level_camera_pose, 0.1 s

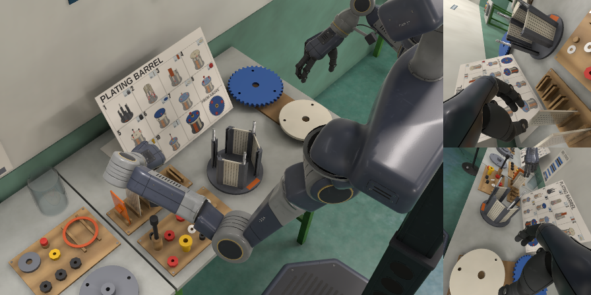R 304 1096 1151, 0 100 0, -91 0 -40, 84, tips 15 -3 124, 24 96 125, 6 96 125, -10 40 66, -21 39 60. L -182 1180 850, -31 89 32, -71 1 -71, 20, tips 15 -29 125, 24 -64 125, 6 -64 125, -10 -40 66, -21 -39 60. Base. Camera 1331, 2 78 62, 100 -2 0
R576774538500600500409500460084t500500500i500500500m500500500r500500500l500500500 L454795463469589532429501429020t500500500i500500500m500500500r500500500l500500500 B500500500

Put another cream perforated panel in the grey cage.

L452795462468589532430500429020i500499500
